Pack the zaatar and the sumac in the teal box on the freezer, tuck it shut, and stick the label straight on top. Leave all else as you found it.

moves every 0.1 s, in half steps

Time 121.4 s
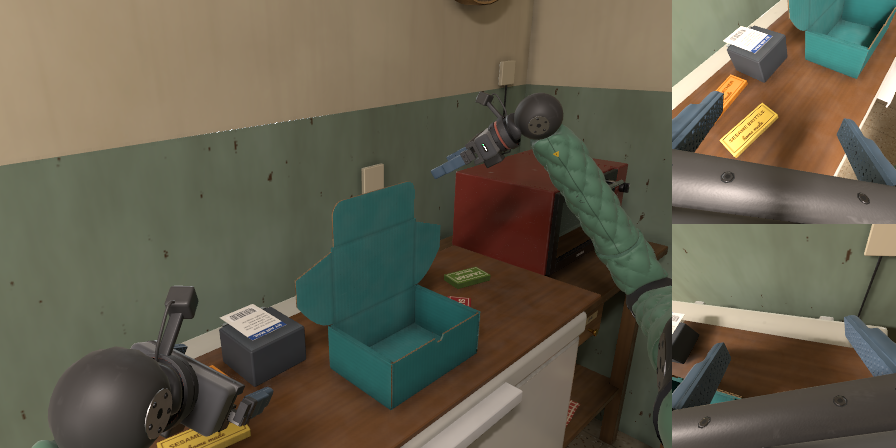C520 R555570520425553539545498589110e670641493 L463595378517550585589529465110e437645234

R501496496 L500498497
R501494496 L501494498
R501484498e500486500 L503486497e500490506
R501472498e500472500 L503472497e500478503
R501460496e500460500 L501460496e500466503
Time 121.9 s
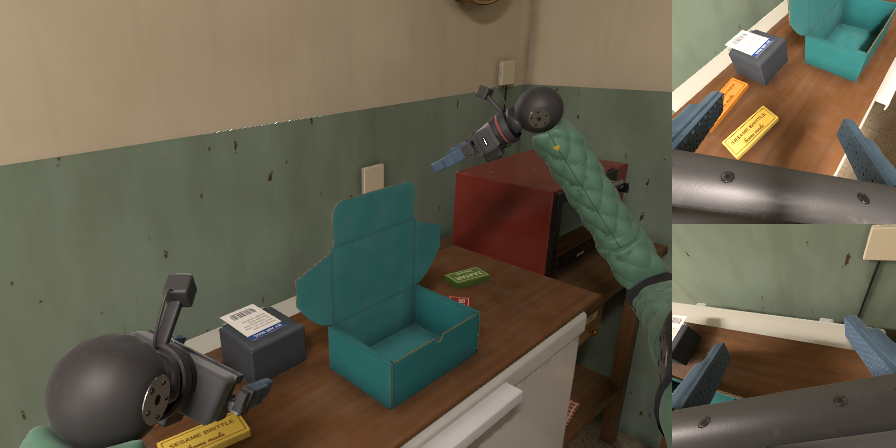C520 R555567520425553539545498589110e670638493 L463592378517550585589529465110e437642234

R501452496e502454501 L501454496e498462506
R501444496e502446504 L500446497e498456509
R503444497e500444503 L501444498e497454510
R503448497e502450501 L501450498e498456506
R500454497e500456500 L503456497e500462503
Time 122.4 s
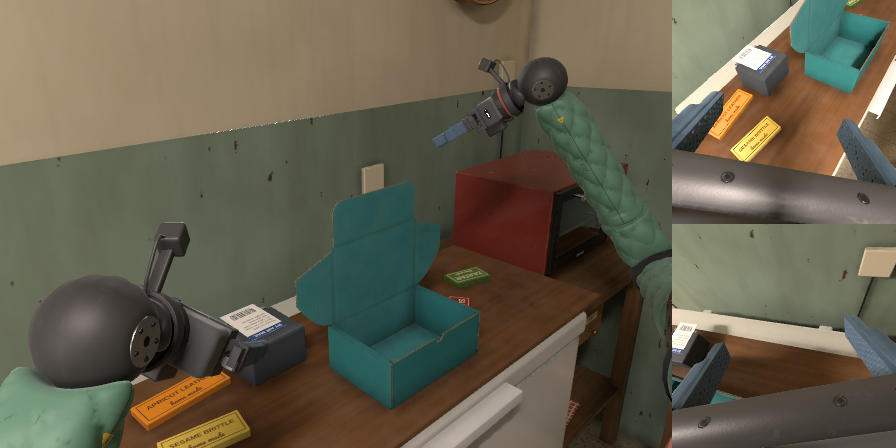C520 R555553520425553539545498589110e670625494 L463578378517550585589529465110e437629235

R500456497e500456500 L501456496e500462503
R501454496e500456500 L501454496e499460504
R503454497e502456501 L500456497e500462506
R503454497e502454501 L501456498e500462506
R501454496e502454501 L503454497e500460506
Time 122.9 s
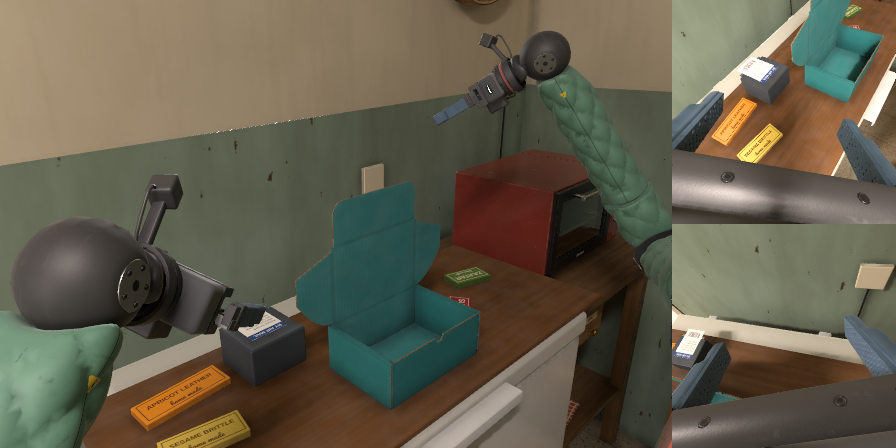C520 R555541520425553539545498589110e670614494 L463566378517550585589529465110e437618235

R501452496e502454501 L501452496e499460504
R501454496e502454501 L501454496e499462504
R501460496e500460500 L501460496e500466506
R500458497e500458500 L501460498e500464506
R501458498e501458498 L501462498e503464503
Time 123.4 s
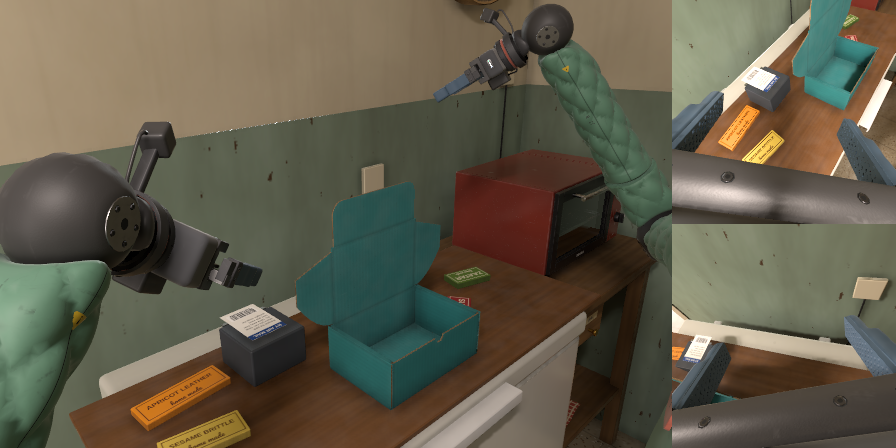C520 R555530520425553539545498589110e670602494 L463555378517550585589529465110e437607235

R503470497e501470496 L501472496e503472500
R501482496e501482498 L501482496e502484501
R501492496
hold
hold
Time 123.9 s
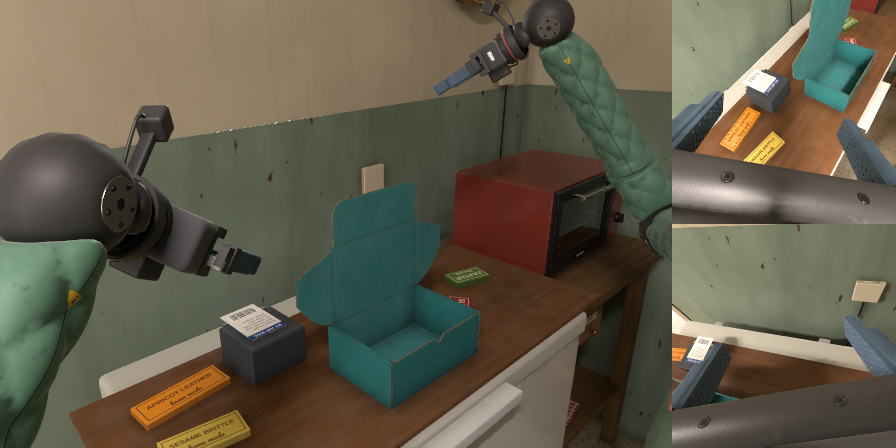C520 R555528520425553539545498589110e670599493 L463553378517550585589529465110e437602234

hold
hold
B497503495
B490511482
B481522465
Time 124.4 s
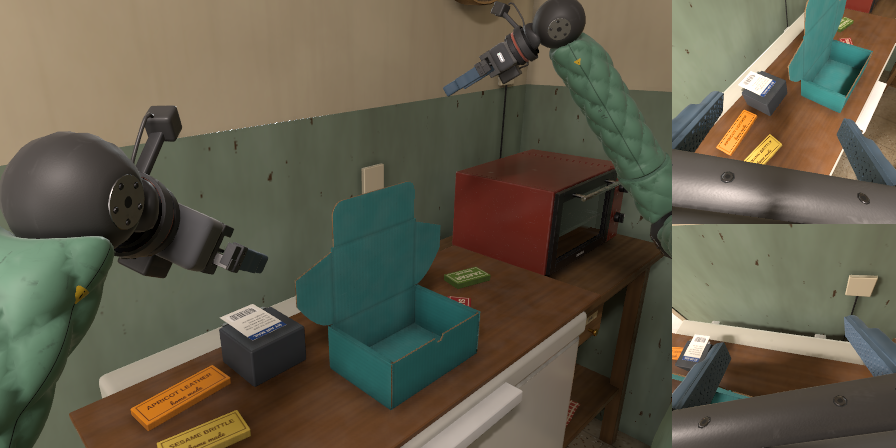C520 R563528519427554542549498587110e675599489 L466553380520551584588529461110e436602235

B473532451
B468539441
B468539440
B469537443
B475528456
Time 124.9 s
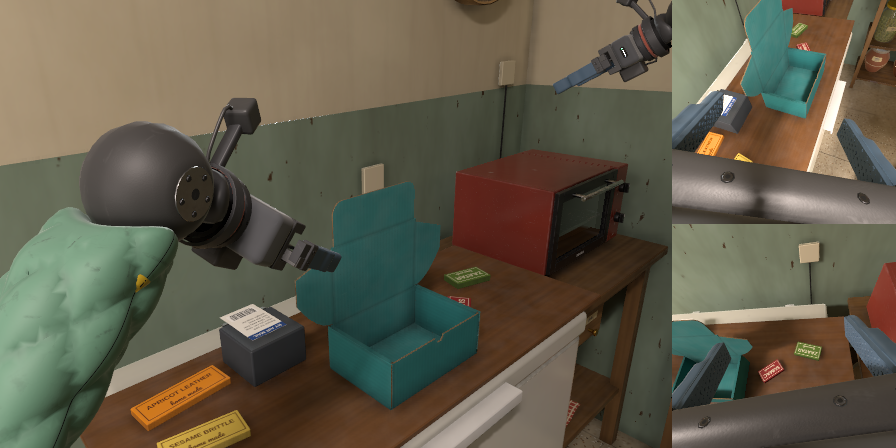C520 R611526495437553556565498576110e713599447 L487552380537550578578529445110e428602246

B484518472
hold
hold
hold
hold
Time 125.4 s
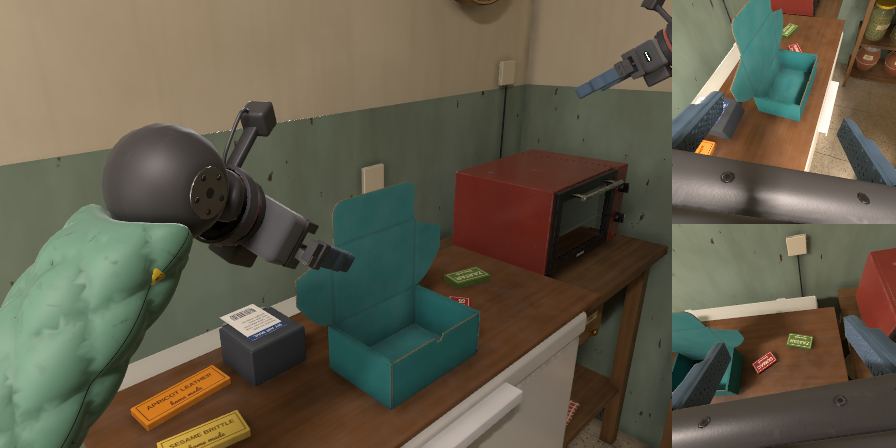C520 R617528494439554558568498573110e721599435 L490553382540551577576529442110e426603250

hold
hold
hold
hold
hold
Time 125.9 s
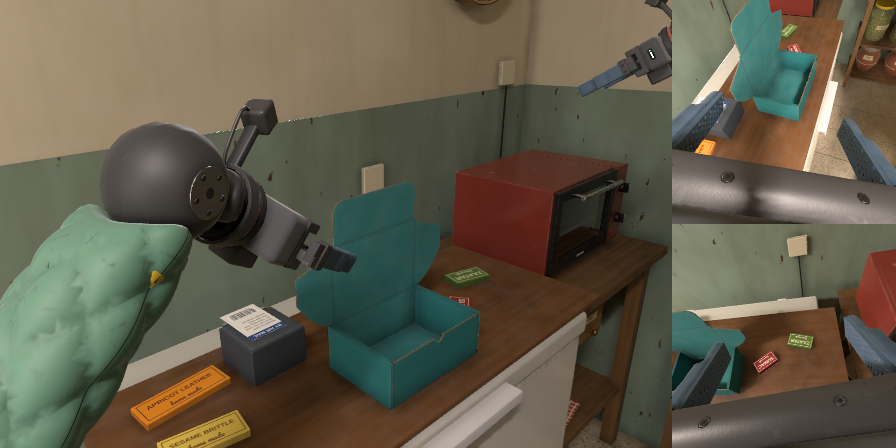C520 R617527492439553558568498573110e721599435 L490552381539550577576529442110e426602249

hold
R495516503494494498466
R485538511487486494500
R476562522479480490500
R470580530475474489500
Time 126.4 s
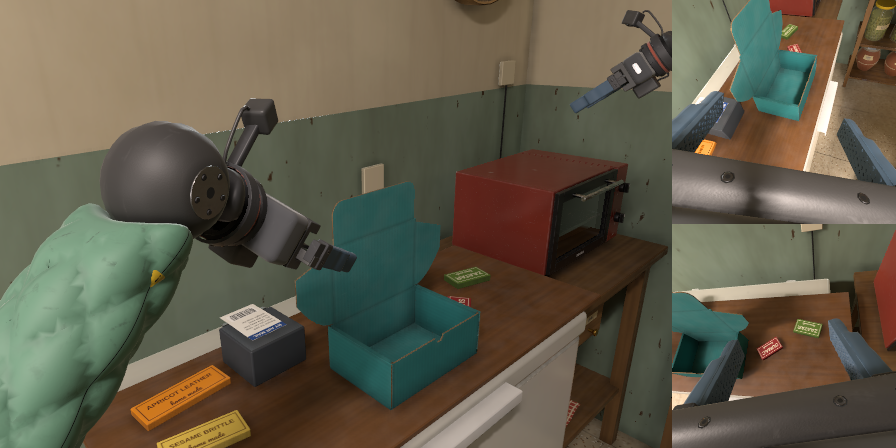C520 R614536496436561547561502579082e721599435 L490552381539550577576529442110e426602249

R467588533475470492500
R466592534477468496500
R466590531480468502500
R466590531483466504500
R465590533491466505500e496498505
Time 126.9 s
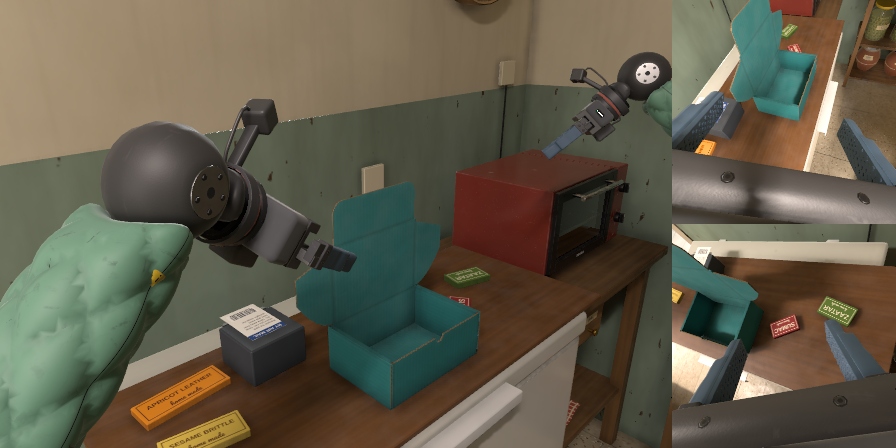C520 R604564507428569510532520593076e720602435 L490552381539550577576529442110e426602249

R463588534495466506500e492496509
R465588536501468508500
R467586540506470508500
R468588541509470505500
R468584541512470502500
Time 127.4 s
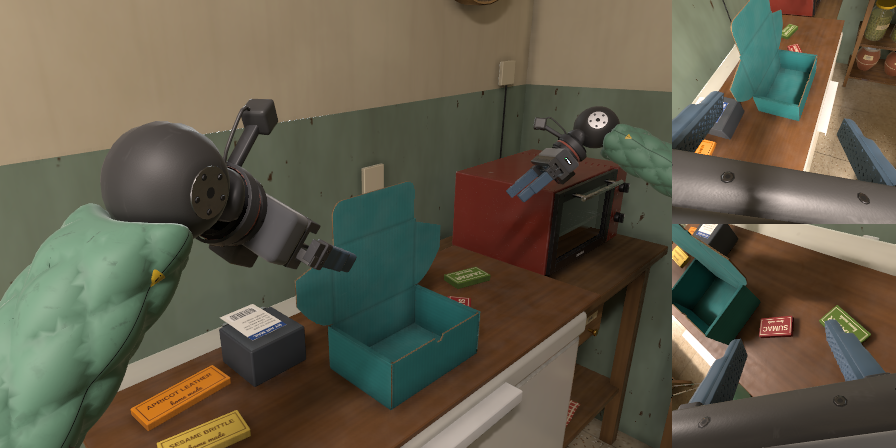C520 R594589518424565490502518598076e716603438 L490552381539550577576529442110e426602249

R470586542513468500500
R470586545514468499500e441512536
R470586545515470497500
R471582541515472497500
R473576535513472497500
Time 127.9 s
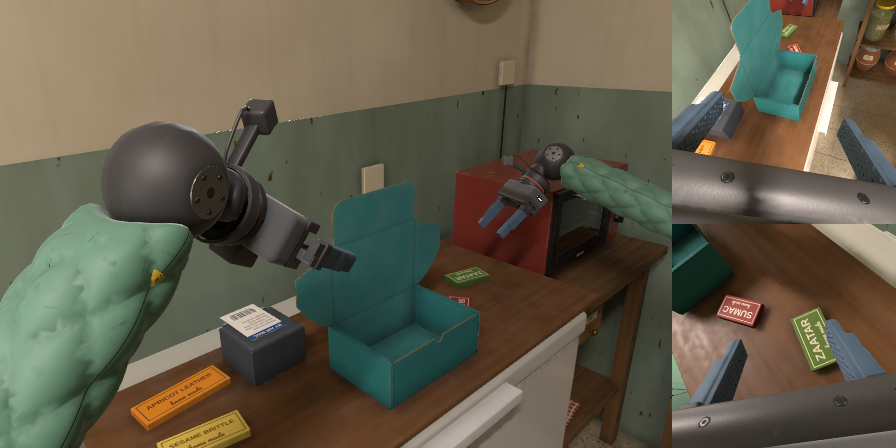C520 R586613531430568477473506596076e702606446 L490553381539550577576529442110e426602249

R476566529510476498500
R479558525510480498500
R482548519508484499500
R485542511506490500500
R488530505504494498500
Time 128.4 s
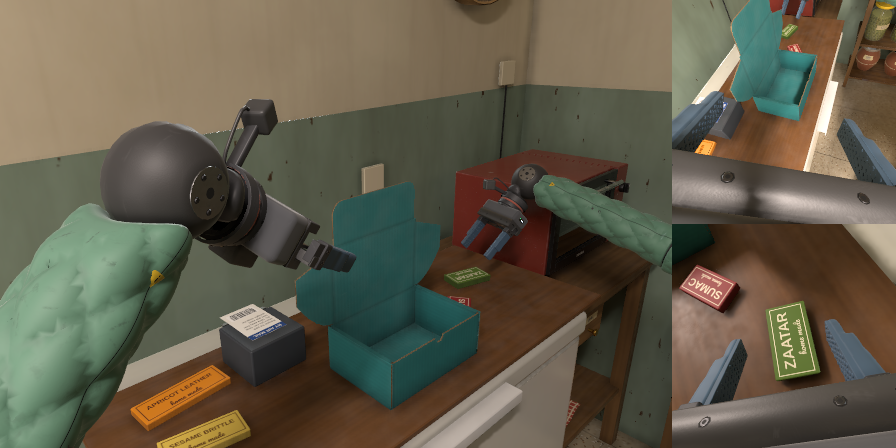C520 R581628537435570470459500591076e689612451 L490552381539550577576529442110e426602249

R494514500
R498502496
hold
hold
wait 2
R501494496
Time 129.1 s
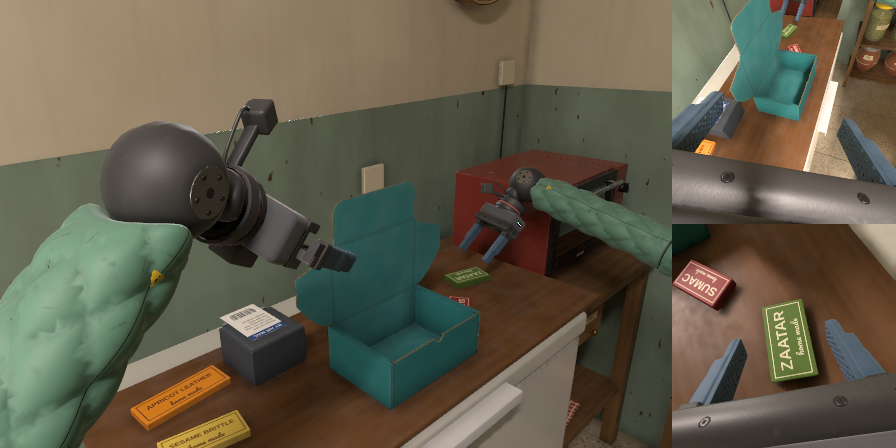C520 R580630537436571470458500591076e687612451 L490552381539550577576529442110e426602249

R502492494
hold
hold
hold
R495512493
R489528491
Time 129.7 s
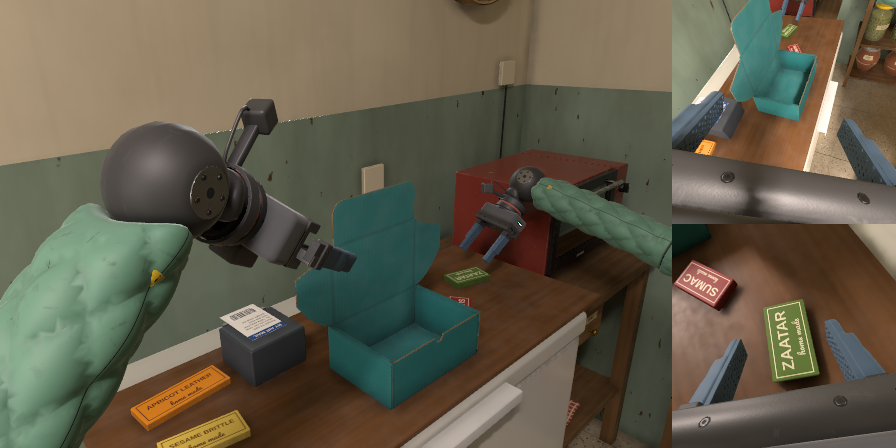C520 R580630537436571470458500591076e688612451 L490552381539550577576529442110e426602249

R485538487e474530497
R485538487
R486536488
R486528491
R488520493
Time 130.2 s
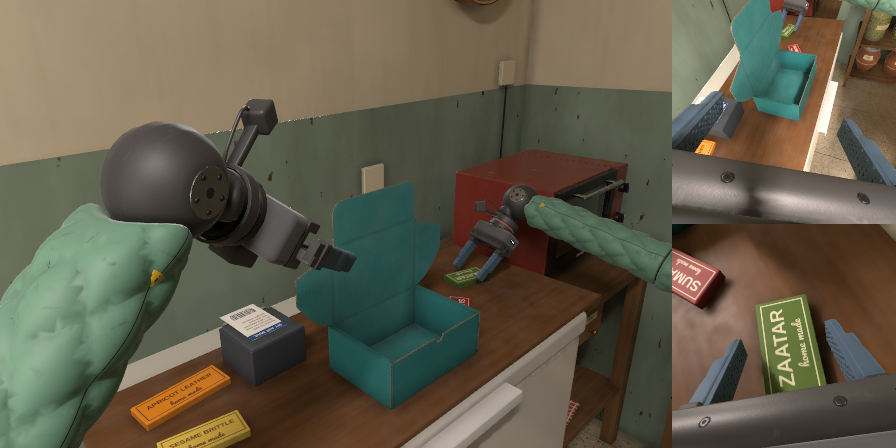C520 R576640535436571470458500591076e685618449 L490552381539550577576529442110e426602249

R492514494
R497504495
hold
R501496496500500500477
hold
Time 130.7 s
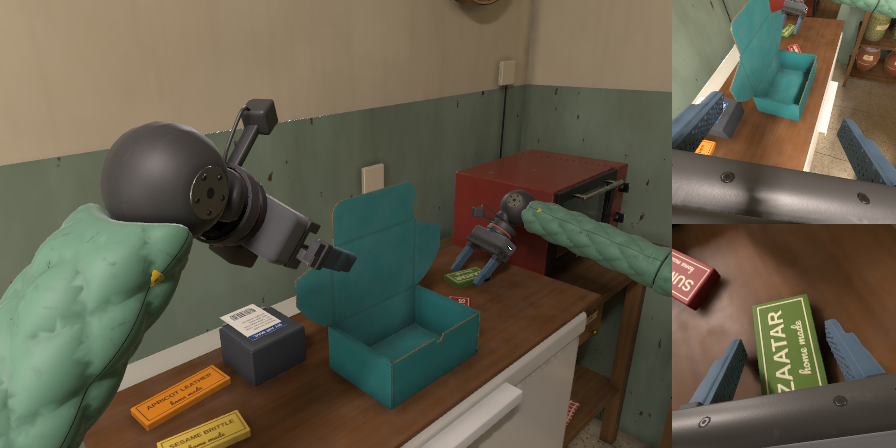C520 R575643534436571470458500591076e685619449 L490552381539550577576529442110e426602249

R501496498
hold
hold
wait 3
R501472493
R499448483
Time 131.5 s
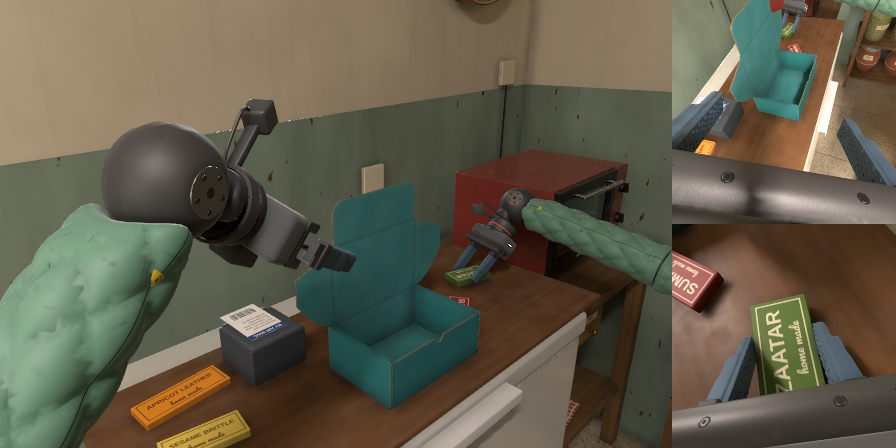C520 R575642534436571470458500591055e685618449 L490552381539550577576529442110e426602249

R488436456500496503500
R475438424500494506500
R466450404500492506500e514514486
R464462394498492506500e511520483
R463468391498494506500e513520482
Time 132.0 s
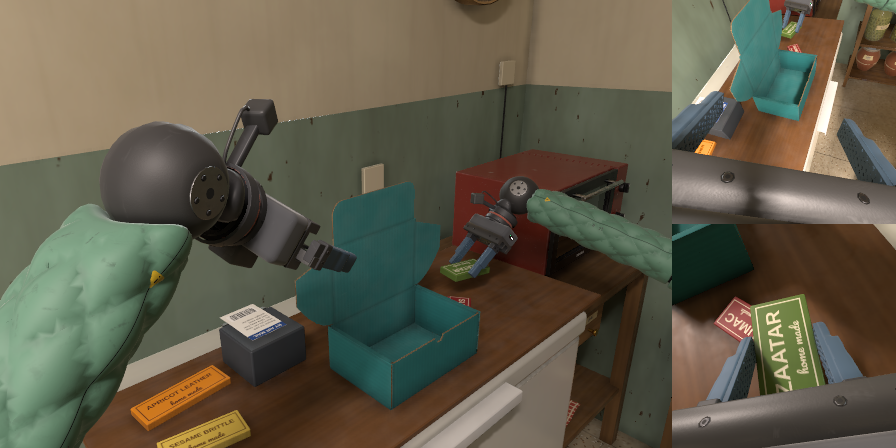C520 R568628514435568467453499588055e692618446 L490552381539550577576529442110e426602249

R469464391498496506500
R473458392496498505500
R476452394496498505500
R470454396497496503500
R458458397500496500500
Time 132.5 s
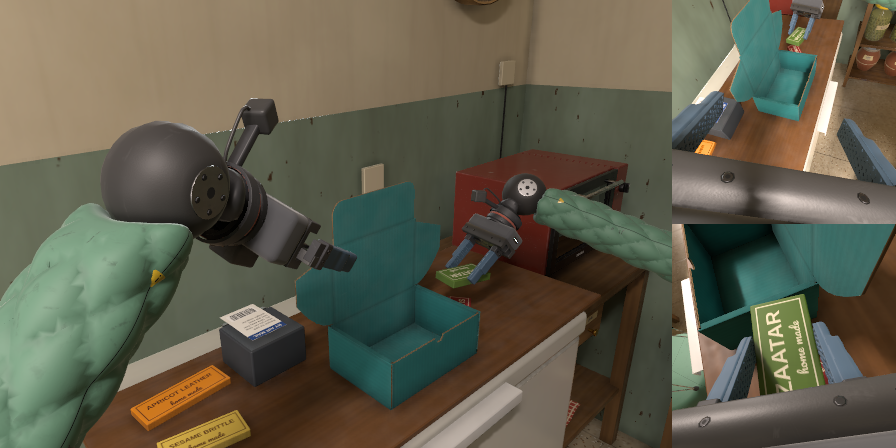C520 R558617483434565464451499587055e699618442 L490552381539550577576529442110e426602249

R445470404500492497500e460518513
R431478408500490497500e436528520
R423490417501488496500e421530523
R422496424503486497500e414530522
R427500434503488497500e412532518
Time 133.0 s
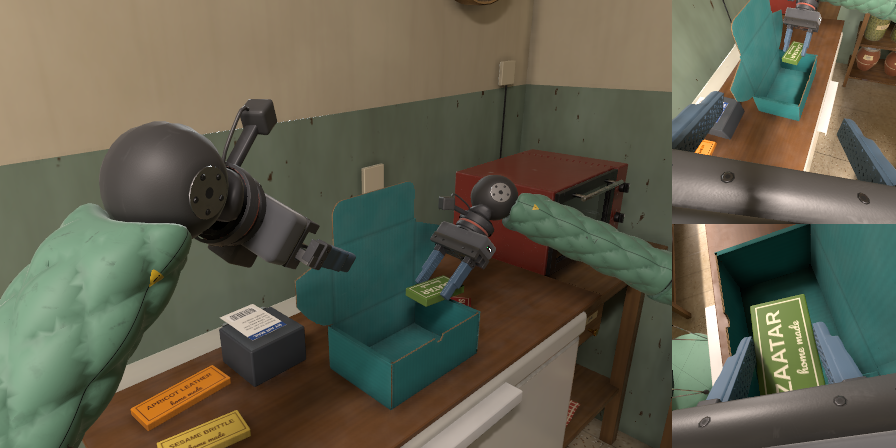C520 R539614461440568458442499582055e685623446 L490553381539550577576529442110e426602249

R432504441503488497500
R442506451503490497500
R448508459501492498500
R462508468501492498500
R471510476
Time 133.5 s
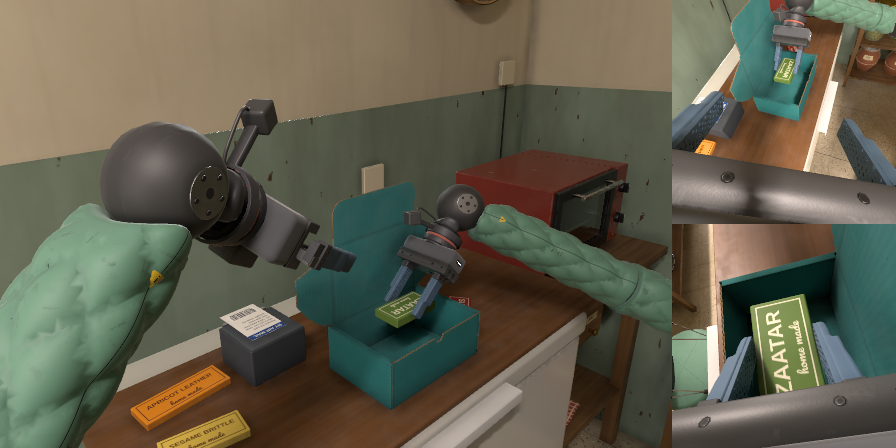C520 R525617451446571454435500576055e668628449 L490552381539550577576529442110e426602250

R484506484500498500500
R495498493
R500496497
hold
hold
hold
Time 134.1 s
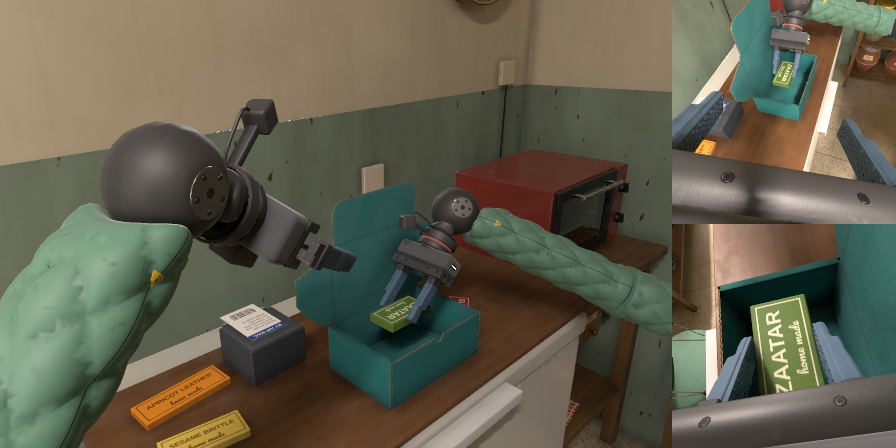C520 R523618450446570454435500576055e666629449 L490552381539550577576529442110e426602250

R498514496
R495534493
R494552492
R495560491
R495560491
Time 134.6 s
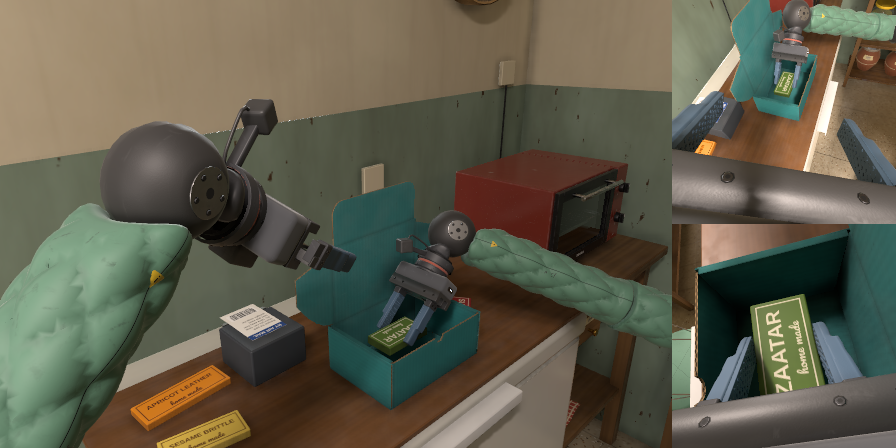C520 R522630448446570454435500576055e667633446 L490552381539550577576529442110e426602250

R494554492e489528483
R494546492
R495536493
R497528495
R500518494500500500513
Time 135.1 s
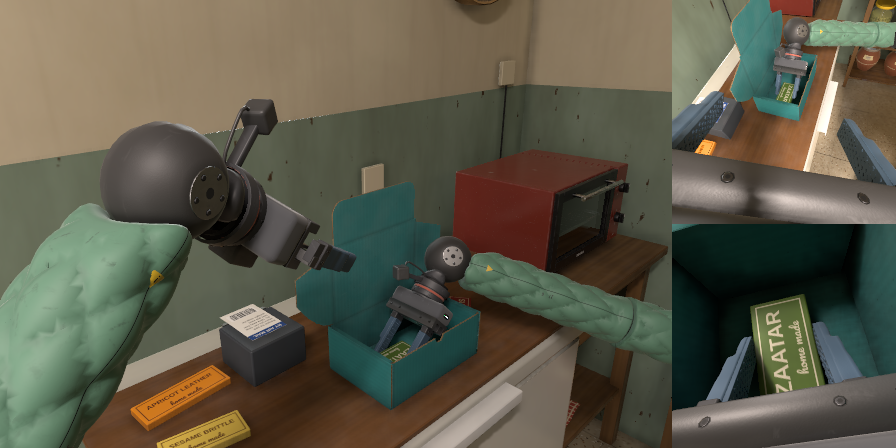C520 R520642447446570454435500576055e668638442 L490552381539550577576529442110e426602250

R500508497
hold
hold
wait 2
R506474500
R510448503
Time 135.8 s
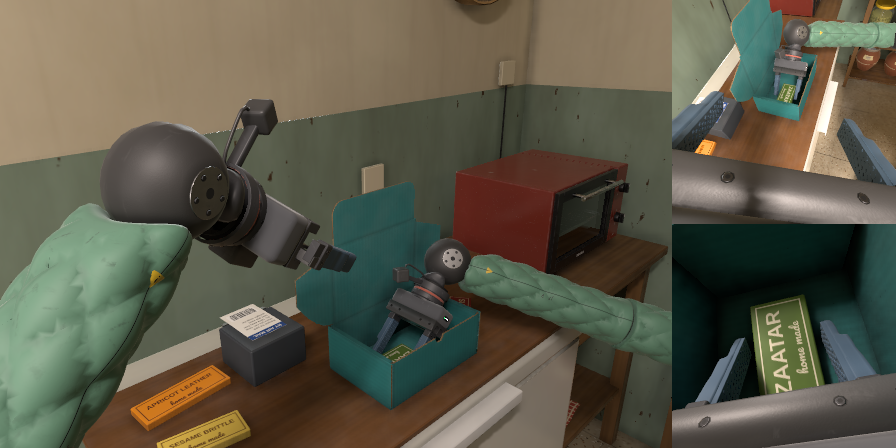C520 R521641447446570454435500576068e668638443 L490552381539550577576529442110e426602250

R519422511503504500500
R529412519506510500500
R550414531510522503500e545462512
R568428544510532506500
R578456553509540508500
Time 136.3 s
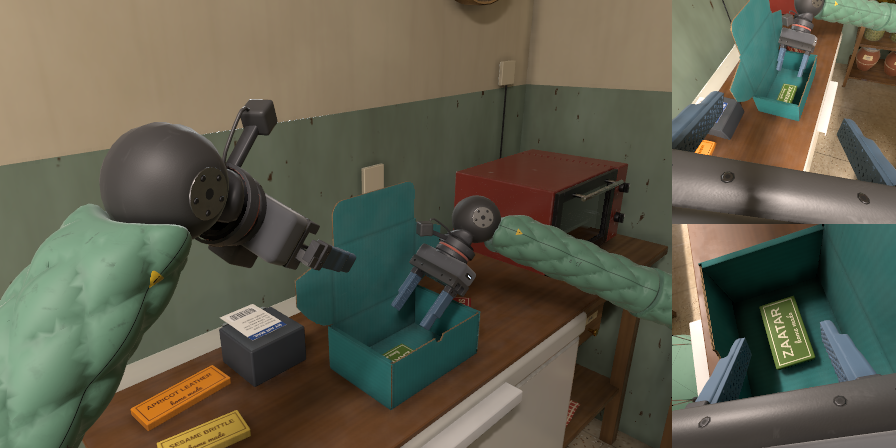C520 R531621455438572467448494585068e680627446 L490552381540550577576529442110e426602250

R582474561505546507540
R577482573496548505540e590464474
R574480583487548500540e568470478
R570492585485546496523e554472482
R568508583490544494500e548474483
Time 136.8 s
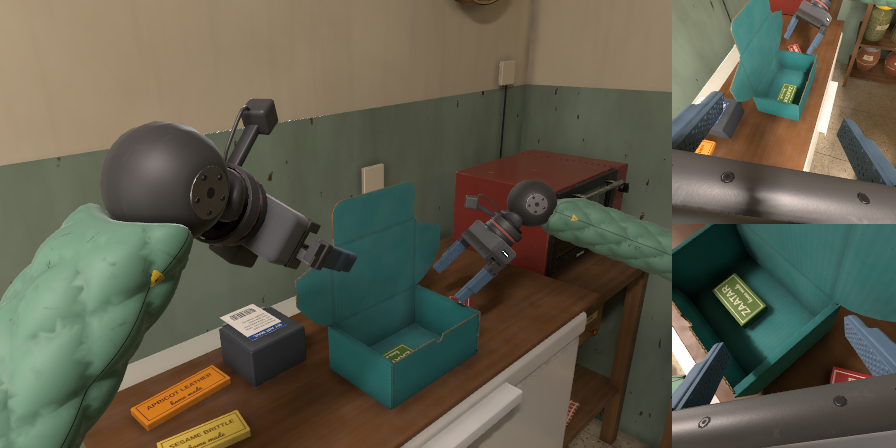C520 R552616475429570493488498599110e705615440 L490552381539550577576529442110e426602249

R562524575494542495500e541486479
R557530566498538499500e533500476
R546532551500532500500e523512475
R535534542503526500500e511520478
R520534530503518500500e499522486
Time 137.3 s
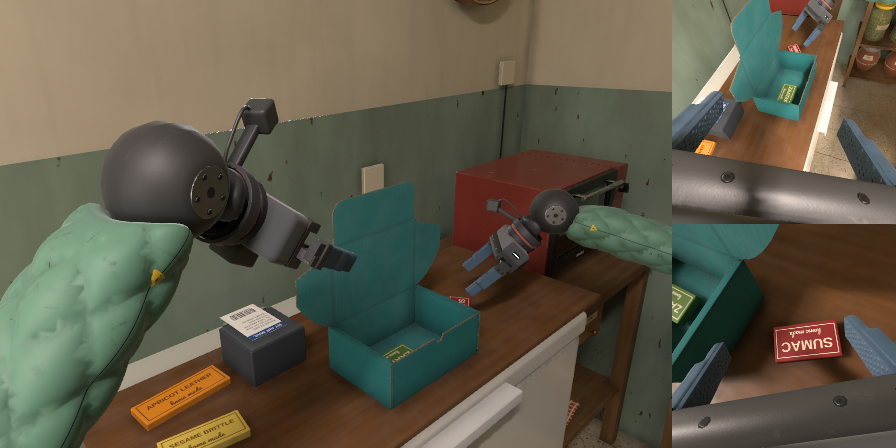C520 R566624492431571514521501598110e715615432 L490552381539550577576529442110e426602249

R507530519502510501500e492520494
R501516508502506501500
R500504500
hold
hold
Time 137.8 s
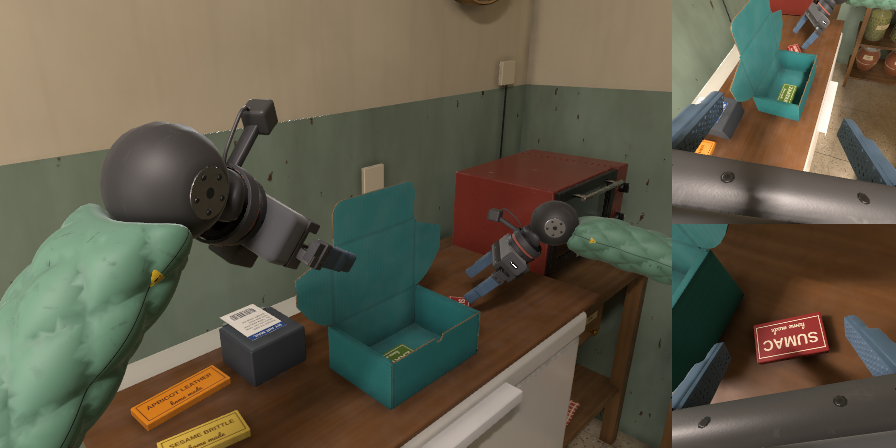C520 R567629495431570518526500597110e715618430 L490552381539550577576529442110e426602249

R494510498
R487528500
R483538501500502500500
R482540503
R482534503
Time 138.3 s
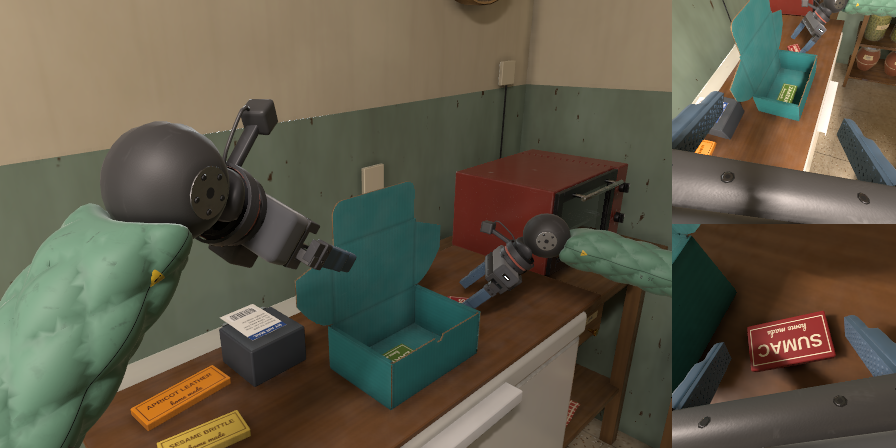C520 R563637496432570519527500596110e712622430 L490552381539550577576529442110e426602249

R486528501
R489522501
R493516499
R496504499
hold
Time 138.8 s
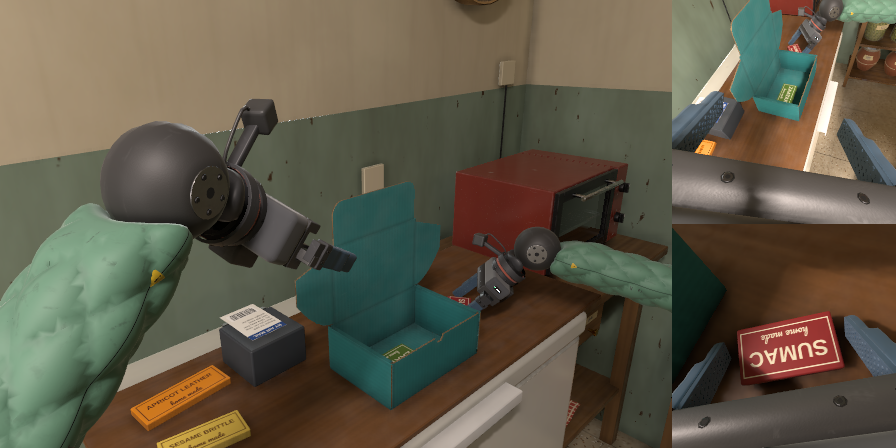C520 R560643497432570519527500596110e709625430 L490552381539550577576529442110e426602249

hold
R501498496500500500477
hold
hold
hold
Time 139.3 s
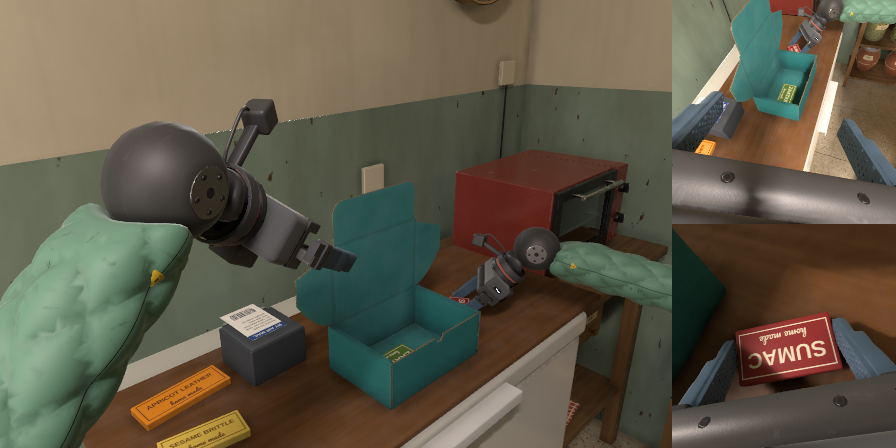C520 R560643497432570519527500596089e709625430 L490552381539550577576529442110e426602249

hold
hold
R502470494498498499500 L497512513492500504460
R505442488497496500500 L491526532482502506460
R502418473490488502500 L486540554475504508460
R494404454483476504500e488470529 L482552568472504508460
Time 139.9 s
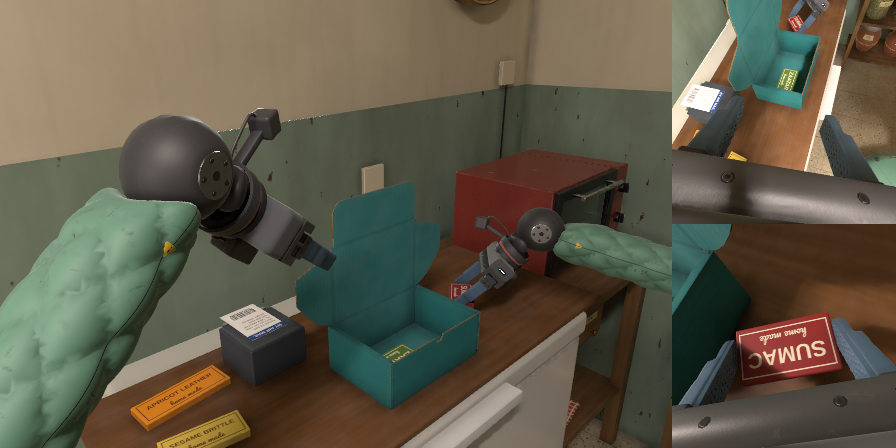C520 R560631493430571511520506598089e710620433 L488560390538562568574524437063e425599258

R483402431481464505500e473482532 L480556577475506505462
R470412412481456507500 L480556580477506502500
R457434399491450508500 L482556581482506500500
R448456394502448507500 L482554581487506500500
R437478398512450505500e422534528 L480552580487506500500
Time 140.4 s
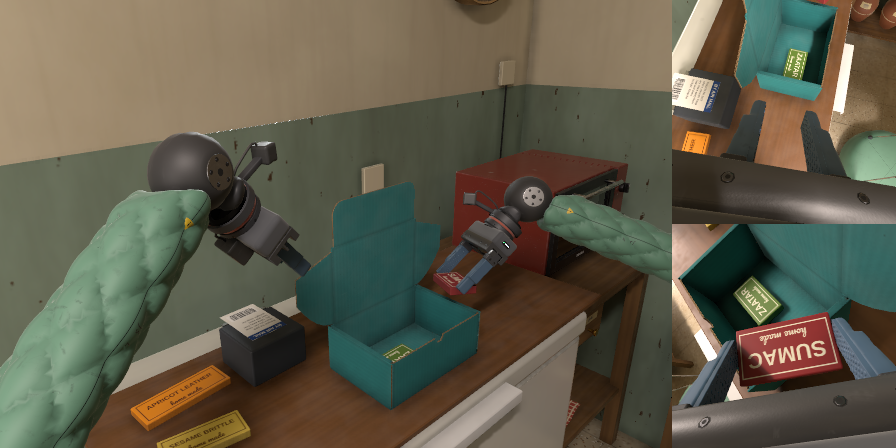C520 R549614469430567475478513597089e701618440 L482576413542574553569512429036e428599278

R428490406519452503500e403540531 L480550577485504503500
R424496423517456501500 L481544570482504506500
R425494440514460502500 L481538563479504509500
R430492452509464502500 L485532555478504510500
R440492463504470501500 L488528545481504510500
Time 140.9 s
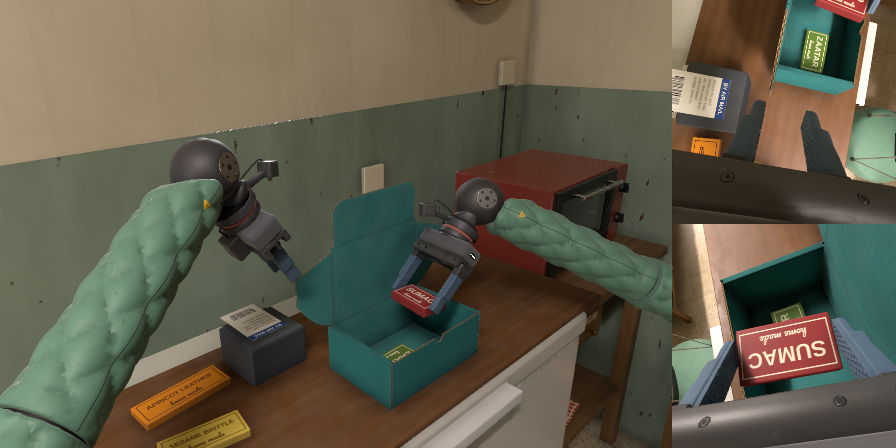C520 R530614453442571459443501582089e676626448 L478588432539585536565502424036e433593298

R454496474502478501500 L493522530484504510500
R464500480502484501500 L495516522488502508500
R480500486502490501500 L499508510493500505500
L500500500499500502500
hold
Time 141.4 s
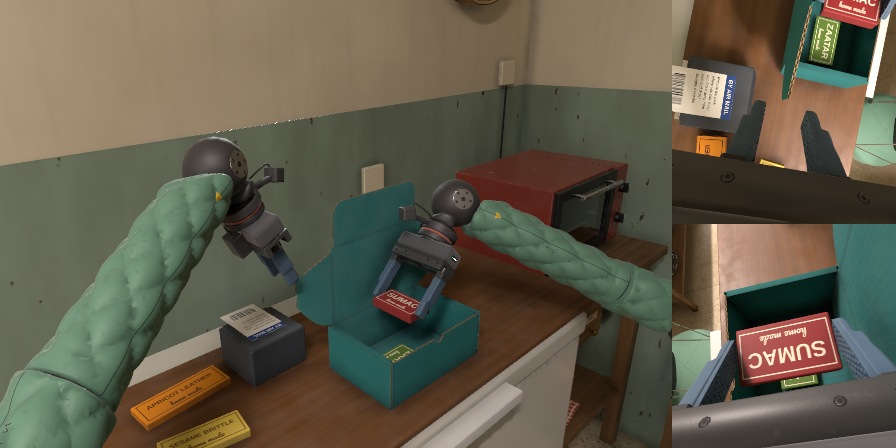C520 R523614449446571454435500576089e665628450 L477592436536589528564499423036e435589305

R500496497
hold
hold
hold
L501494496
R500496497
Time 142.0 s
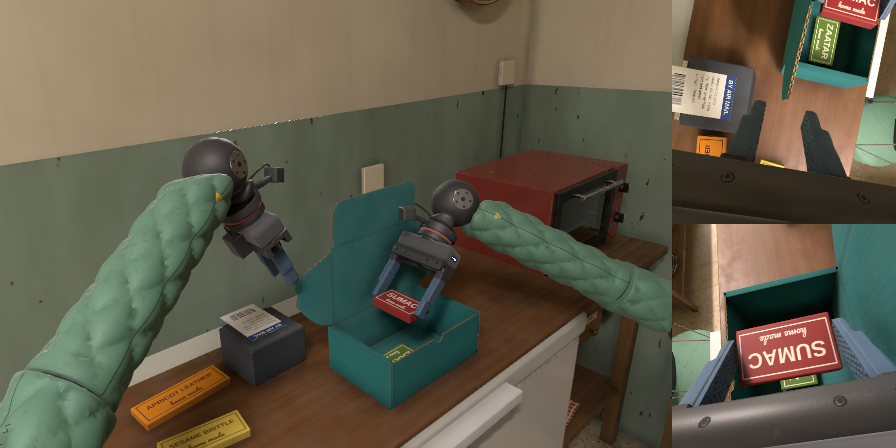C520 R523614450446571454435500576089e664628450 L477591436536589528564499423036e435589305

hold
hold
R498516496
R497536495
R494552492
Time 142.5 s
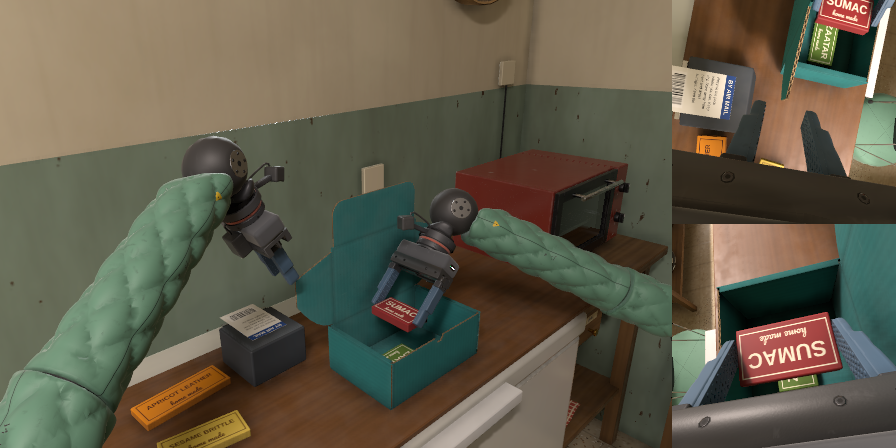C520 R522620449446571454435500576089e665630449 L477591436536589528564499423036e435589305

R492560491e494532479
R493560489e492532478
R495554491e494526482
R495542493e493522486
R495536493
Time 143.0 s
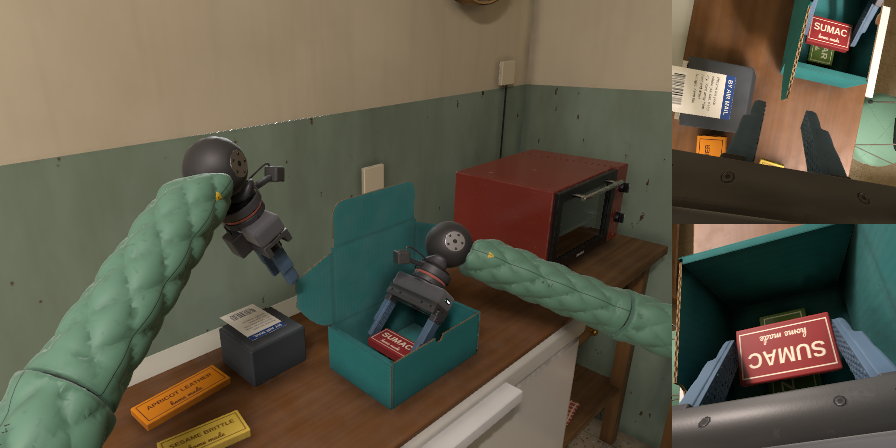C520 R521635448446570454435500576089e666636444 L477591436536589528564499423036e435589305

R497526495
R498520496500500500509
R500508497
hold
hold
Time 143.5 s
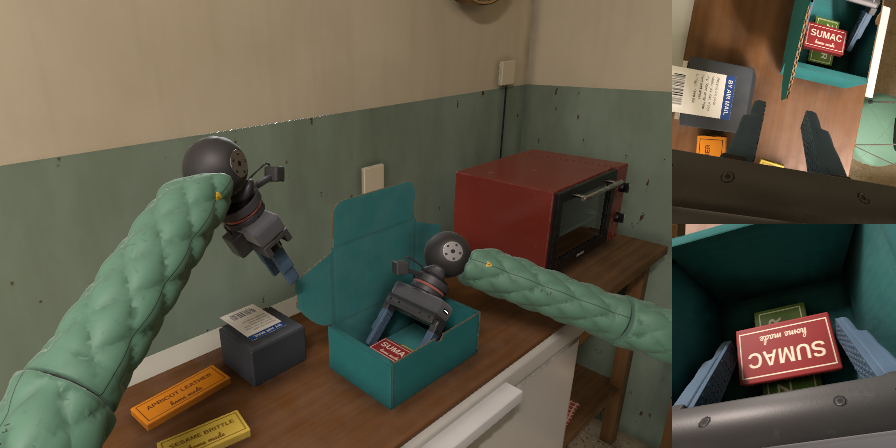C520 R520639447446570454435500576095e667638443 L477591436536589528564499423036e435589305

hold
hold
R500498497
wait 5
R501496496
hold
hold
hold
R504470501
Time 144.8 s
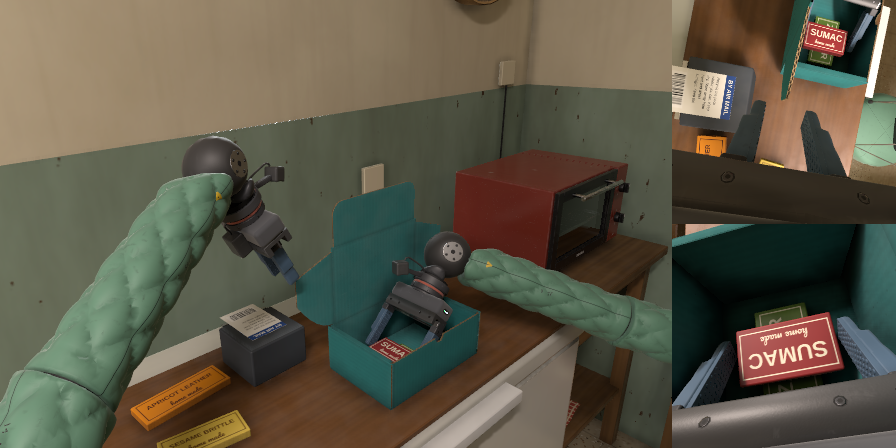C520 R520638447446570454435500576098e667638443 L477591436536589528564499423036e435589305

R510442503
R516416508
R522402511503500500500
R533392517e495462527
R543392520504500501500
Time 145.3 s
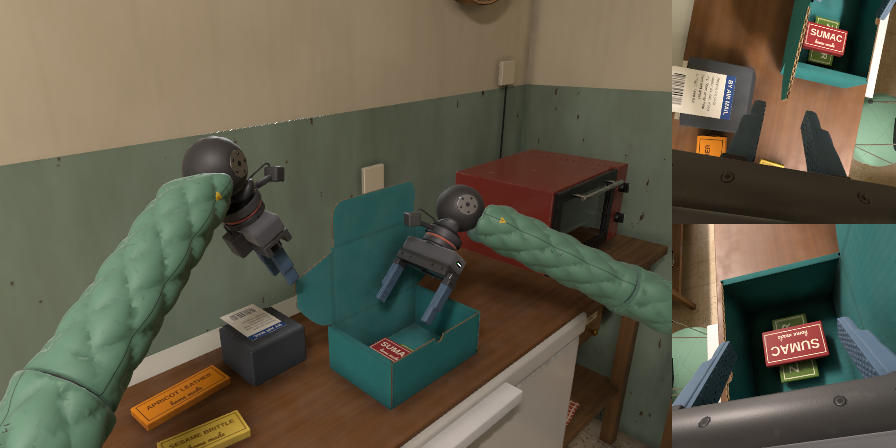C520 R527615451446571455435499576098e668629449 L477591436536589528564499423036e435589305

R553402527507502501500
R564410533509502502460
R576428540509502502460
R584442549512502502460
R582448564514502499460e554456501
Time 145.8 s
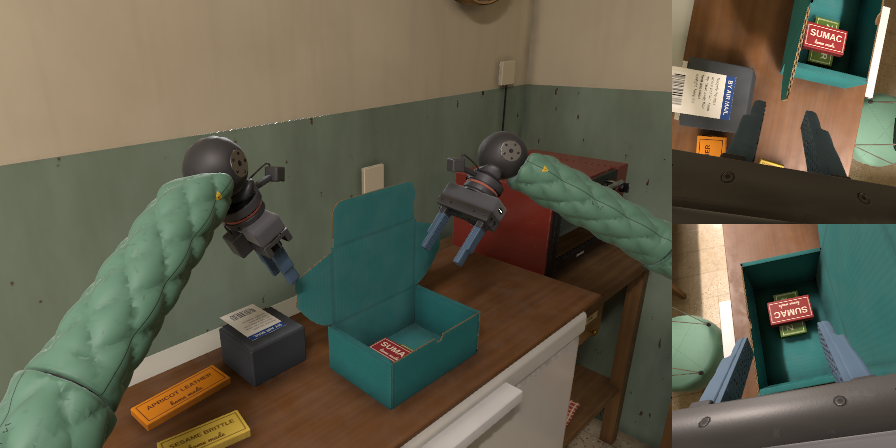C520 R546594463444574463437490577058e683613453 L477591436536589528564499423036e435589305

R570454572513504497473
R546458585511504493500
R524462596507504488500
R505478593504502483500
R498492587504500480500
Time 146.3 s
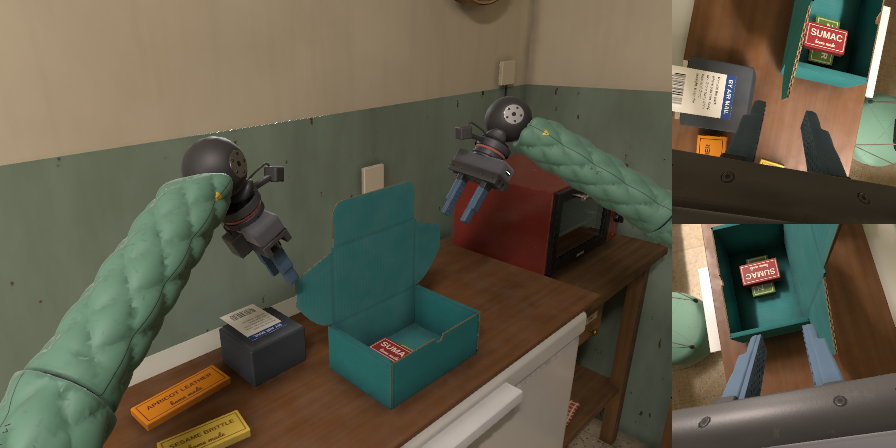C520 R555586487451582470438492578036e684603457 L477591436536589528564499423036e435589305

R495504574504500477500
R498512558502500478500e451470527
R498516543501500483500e465466523
R498516530502500486500e473476517
R497512513e475492511
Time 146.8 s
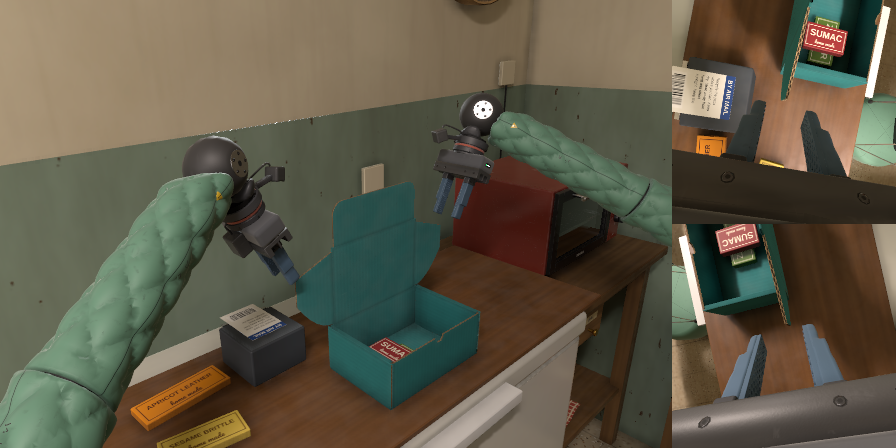C520 R554591501465589470437501577036e675594463 L477591436536589528564499423036e435589305

hold
hold
hold
R495516491 L507516504
R489536483 L515536510
R483544480 L521546512
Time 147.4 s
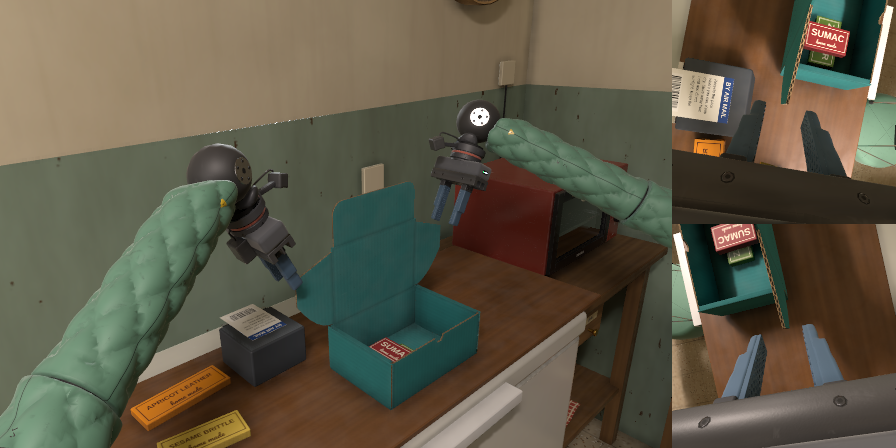C520 R553595500466589470437501577036e676595462 L478595438536589528564499423036e435591306

R483540483 L519542511
R486534483 L514536509
R490524487 L510524506
R496510492 L507510501
L503502497
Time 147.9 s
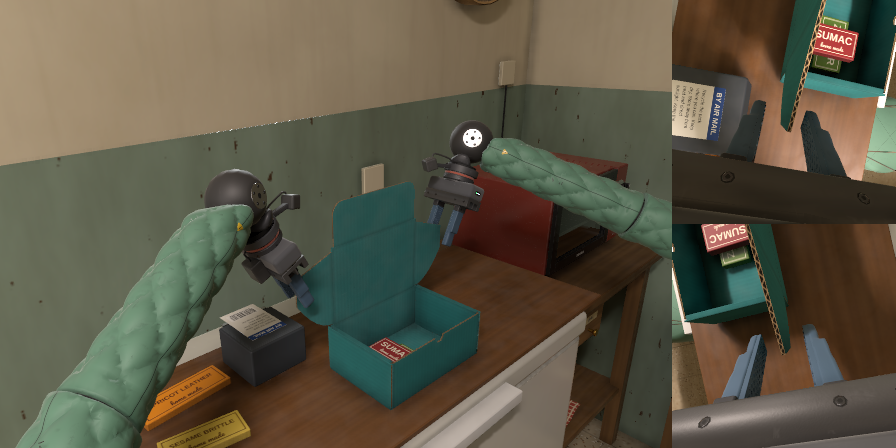C520 R550604497465589470437501577036e676599461 L482604441536589528564499423036e437596307

hold
R500496497500500500464 L500496497500500500464
hold
hold
hold
